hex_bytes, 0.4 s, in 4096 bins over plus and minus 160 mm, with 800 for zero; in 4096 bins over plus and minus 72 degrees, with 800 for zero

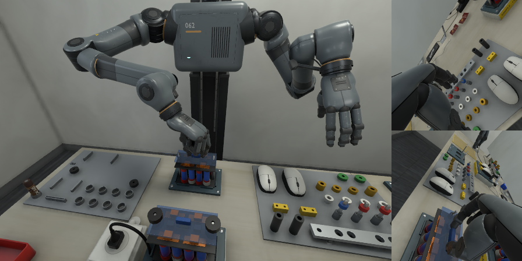R -7 334 415, 1 100 -2, 92 -2 -40, 12, tips 17 27 123, 25 66 125, 6 45 64, -14 43 57. L 355 244 410, 28 96 10, 21 -16 96, 96, tips 17 13 122, 29 -106 123, 6 -107 125, -18 -107 121. Base. Camera 1190, -1 52 85, 100 2 0

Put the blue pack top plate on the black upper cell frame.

800800800800800800D6D7F278881980E88381E800800800800800800800800800800800800000800800800800800800800800800800800800800800800
